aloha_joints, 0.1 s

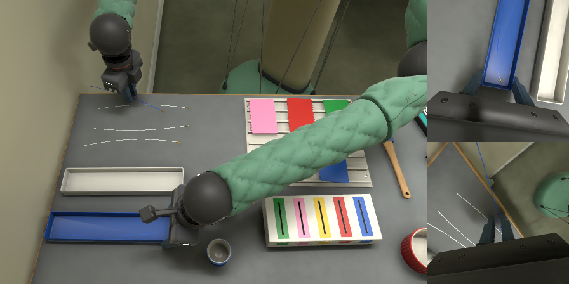R joints 31 19 -45 94 35 -102 117, 741 -57 870, 1 1 -100, -96 -30 -1, 14. L joints 42 33 -46 72 62 -66 -30, 937 275 868, 26 -33 -91, -78 -63 0, 60. Torso joints 885. Camera 1029 472 1590, -38 -31 -87, -64 77 1
[0.738, 0.578, -0.807, 1.249, 1.083, -1.148, -0.527, 0.54, 0.545, 0.329, -0.783, 1.634, 0.604, -1.777, 2.050, 0.13, 0.885]

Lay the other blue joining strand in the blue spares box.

[0.737, 0.578, -0.807, 1.250, 1.084, -1.147, -0.527, 0.51, 0.541, 0.326, -0.784, 1.615, 0.604, -1.768, 2.040, 0.13, 0.885]
